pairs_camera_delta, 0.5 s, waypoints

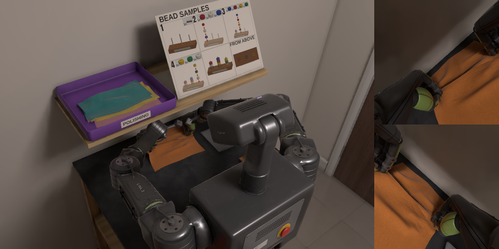R 5 41 1651, -4 77 64, -68 -49 55, 0, tips 11 43 122, 20 46 124, 4 50 125, -13 47 121, -28 49 110. L -153 100 1552, -2 75 66, 48 58 -66, 0, tips 16 -45 122, 22 -52 125, 4 -45 124, -13 -47 122, -28 -49 109. Base. Camera 1119, 2 -76 -65

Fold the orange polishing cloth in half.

R: position x=+1 y=-12 z=-11 rotation rx=+0.0 ry=-0.1 rz=+0.1 thumb thumb_x=+6 thumb_y=+14 thumb_z=-5 index index_x=+0 index_y=-11 index_z=-5 middle middle_x=+1 middle_y=-6 middle_z=-3 ring ring_x=+0 ring_y=+0 ring_z=+0 little little_x=+0 little_y=+1 little_z=+0 | L: position x=+0 y=+0 z=+0 thumb thumb_x=+1 thumb_y=-12 thumb_z=-5 index index_x=-2 index_y=+11 index_z=-4 middle middle_x=+1 middle_y=+3 middle_z=-2 ring ring_x=+0 ring_y=+0 ring_z=+0 little little_x=+0 little_y=+0 little_z=+0 | base forward=+0 left=+0 turn_left=+0.0
